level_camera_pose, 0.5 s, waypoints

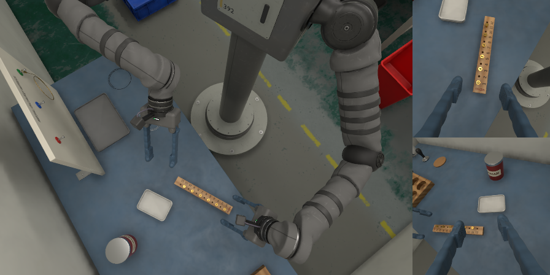R -128 735 130, -8 71 -70, -95 16 26, 60. L 90 855 -24, -48 84 26, 48 0 88, 70. Camera 924, 1 97 25, 100 -1 0
R468684282492571430405516526060 L523714244452584526548500588070

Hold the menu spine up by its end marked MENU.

R468684282493570429405516526060 L518724246452584526548500588056
